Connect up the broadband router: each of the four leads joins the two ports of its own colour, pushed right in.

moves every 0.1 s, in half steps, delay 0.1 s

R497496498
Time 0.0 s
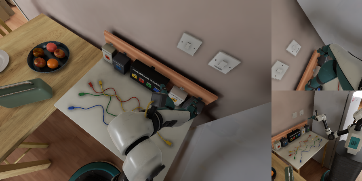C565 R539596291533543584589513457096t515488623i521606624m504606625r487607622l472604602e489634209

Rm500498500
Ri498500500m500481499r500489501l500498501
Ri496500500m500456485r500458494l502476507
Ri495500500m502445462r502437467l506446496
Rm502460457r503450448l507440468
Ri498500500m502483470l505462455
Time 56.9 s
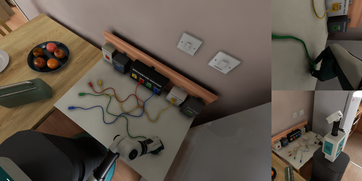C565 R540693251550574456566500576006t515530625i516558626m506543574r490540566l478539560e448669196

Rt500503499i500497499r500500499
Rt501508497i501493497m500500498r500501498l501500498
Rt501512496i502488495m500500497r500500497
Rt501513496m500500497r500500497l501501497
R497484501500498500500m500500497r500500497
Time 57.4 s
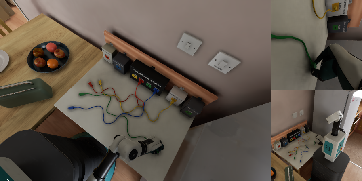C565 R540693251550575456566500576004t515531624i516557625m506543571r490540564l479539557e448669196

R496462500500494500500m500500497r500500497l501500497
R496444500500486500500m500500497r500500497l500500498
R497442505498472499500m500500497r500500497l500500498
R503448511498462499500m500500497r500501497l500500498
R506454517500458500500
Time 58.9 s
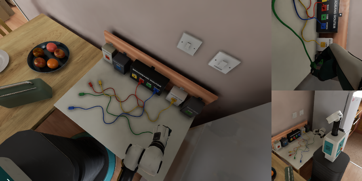C565 R550675271566574510485501599005t516532624i516557625m507545562r490543556l478542551e478659183

R526520547502458501500
R525524545502458501500
R524530542500458500500
R524534539500456500500
R519536534500456500500
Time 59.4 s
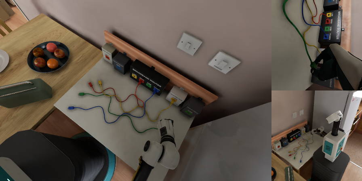C565 R556683282559575532452500588005t516532624i516557625m507545562r490543556l478542551e488655189

R518536529500458500500
R515534522500460500500
R509530517500466500500
R506524510502472501500
R501520505500480500500
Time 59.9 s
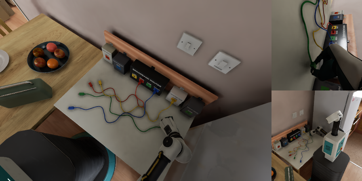C565 R559691288546575548428500569005t516532624i516557625m507545562r490543556l478542551e495651200

R499512502500488500500
R497504501500494500500
hold
R498496499
hold
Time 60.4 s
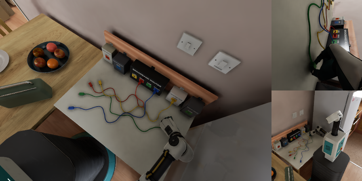C565 R560693289543574551424500565005t516532624i516557625m507545562r490543556l478542551e496650202

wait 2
Rt501506498i501494498
Rt500499500i500499500
Rt500498500i500502500
Rt500496500i500504500
Rt499495500i499508500m500500502r500499502l500499501
Ri499508500m500497504r501497503l500499504
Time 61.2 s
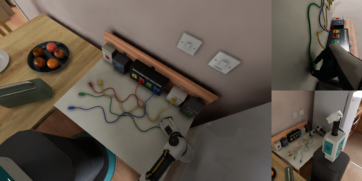C565 R560693289543575551424500565010t516528624i516561625m507545562r490543556l478542551e496650202

Rt499499500i499505500m500499505r500498506l500499503
Rm500499508r500499504l501499505
Rr500500503
R495486497500502500500t500489500i500512500m500500505r500500502l500500503
R491468495498506499500r500500502l500500502
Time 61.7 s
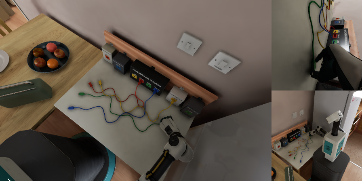C565 R560693289543575551424500565015t515526624i515568625m507543572r490540562l478540557e496650201

R491458492496516502500m500500502r500500502
R491462495493528508500t500496500r500500502
R494472499491538511500r500500502l501500501
R493478500491540511500
R495480501491542511500l501499501
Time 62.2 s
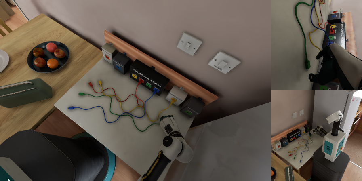C565 R559687287547578540436500577032t515514624i515579625m507543574r490540565l478540559e494651198

R495482501493542512500
R495484501492542514500
R496484500495540513500
R496484500495540513500
R496484500496540514500
